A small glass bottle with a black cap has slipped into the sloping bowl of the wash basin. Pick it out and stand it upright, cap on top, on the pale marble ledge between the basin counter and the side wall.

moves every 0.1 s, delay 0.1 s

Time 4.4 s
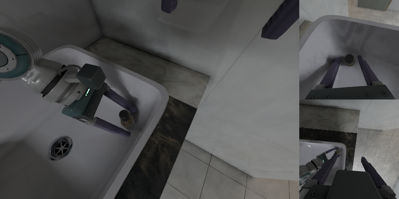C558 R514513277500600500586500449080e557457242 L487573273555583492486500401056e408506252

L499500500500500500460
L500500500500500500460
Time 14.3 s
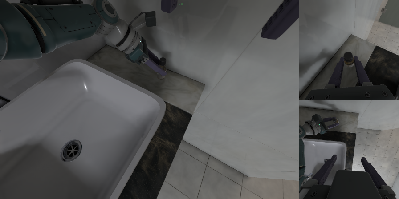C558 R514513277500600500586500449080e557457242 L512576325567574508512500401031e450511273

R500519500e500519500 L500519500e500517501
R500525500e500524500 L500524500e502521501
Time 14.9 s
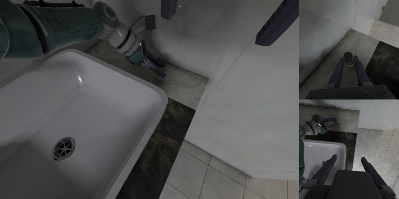C558 R514514277500600500586500449080e557458242 L512577324567574508512500401031e451510274

hold
hold
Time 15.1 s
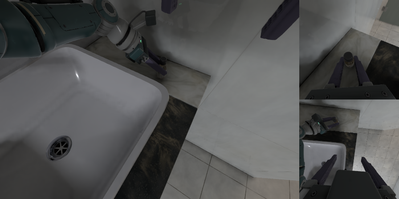C558 R514513277500600500586500449080e557457242 L512575325567574508512500401031e450511273

hold
hold
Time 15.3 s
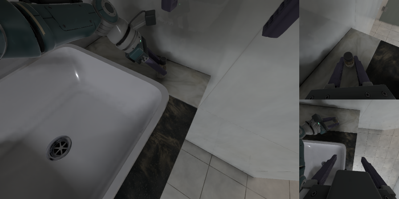C558 R514513277500600500586500449080e557457242 L512575325567574508512500401031e450511273

L499503499500500501517
hold
hold
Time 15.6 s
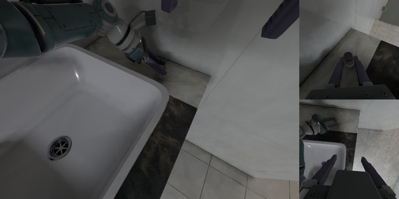C558 R514513277500600500586500449080e557457242 L512575325567574508512500401031e450511273

hold
hold
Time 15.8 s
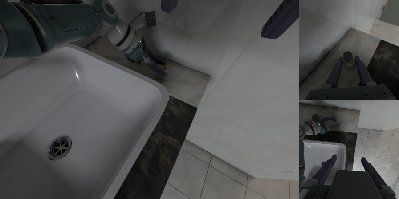C558 R514513277500600500586500449080e557457242 L512576325567574508512500401044e450511273

hold
L500500500500500500532
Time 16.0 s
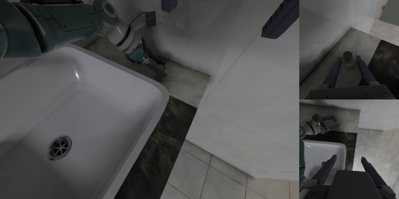C558 R514513277500600500586500449080e557457242 L512576325567574508512500401048e450511273

L497493500
L494483499
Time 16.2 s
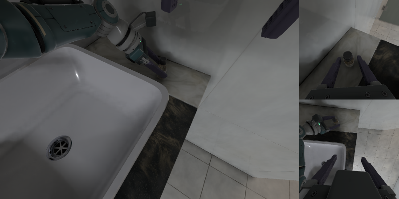C558 R514513277500600500586500449080e557457242 L512576325567574508512500401057e450511273

L490471499
L488462498
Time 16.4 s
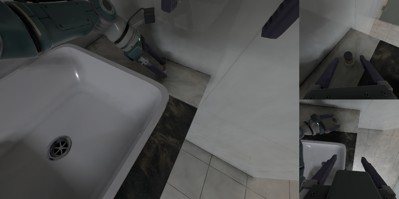C558 R514513277500600500586500449080e557457242 L511573325566574508512500401075e447511272

L485457498
L485456497
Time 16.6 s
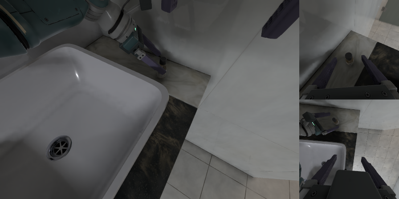C558 R514513277500600500586500449080e557457242 L508565324566574508512500401080e443512271

L487459498
L489465498
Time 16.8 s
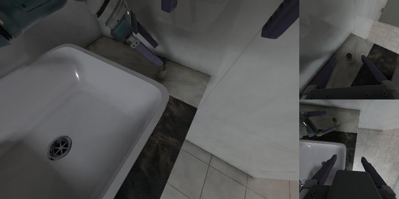C558 R514513277500600500586500449080e557457242 L505556324566575509512500401080e438512271

L493478499
L497490499
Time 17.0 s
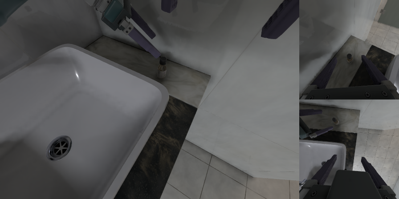C558 R514513277500600500586500449080e557457242 L503549324566574508512500401080e435511271

hold
hold
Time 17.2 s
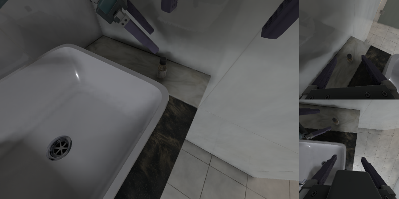C558 R514513277500600500586500449080e557457242 L502546323566574508512500401080e434511271

hold
hold
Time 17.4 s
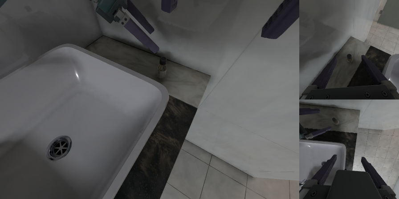C558 R514513277500600500586500449080e557457242 L502546323566574508512500401080e434511271

hold
hold
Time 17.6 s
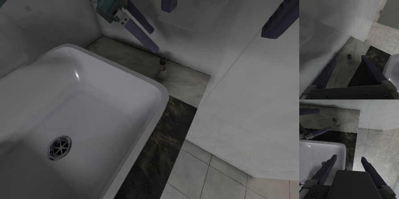C558 R514513277500600500586500449080e557457242 L502546323566574508512500401080e434511271

hold
hold
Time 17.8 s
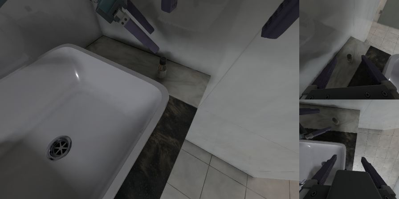C558 R514513277500600500586500449080e557457242 L502546323566574508512500401080e434511271

hold
hold
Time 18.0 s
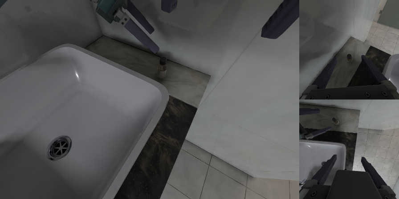C558 R514513277500600500586500449080e557457242 L502546323566574508512500401080e434511271

done
